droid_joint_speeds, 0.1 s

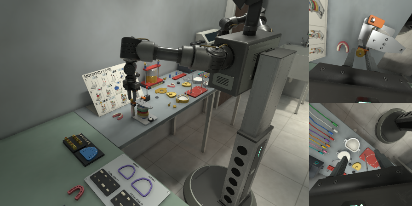R joints 122 53 -123 123 -74 12 98, 435 -367 251, 0 0 -100, -85 53 0, 81. L joints 105 54 -125 97 -67 6 -125, 502 445 146, 0 0 -100, -98 -22 0, 31. Torso joints 836. Base. Camera -458 1040 755, 67 -55 -50, -63 -78 0

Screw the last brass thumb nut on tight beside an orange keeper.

[0.03, 0.00, 0.01, -0.01, -0.02, 0.03, -0.01, 0.26, 0.24, -0.18, 0.03, 0.58, -0.09, 0.00, 1.29, 0.72, -0.014, 0.000, 0.000, 0.00]
